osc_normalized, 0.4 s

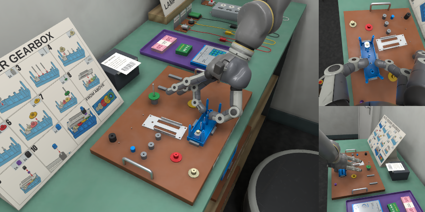R 369 398 65, 8 59 -81, 100 -3 8, 14, tips 0 -20 158, 30 118 162, 0 17 160, -30 119 162. Camera 82 857 624, 51 -50 -70, -73 -68 -5

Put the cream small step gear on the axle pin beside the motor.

[-0.045, 0.089, 0.200, 0.000, -0.002, 0.134, 0.82, 0.000, 0.000, 0.000, 0.000, 0.006, -0.001, 0.000, 0.000, 0.000, 0.000, 0.007, -0.002]
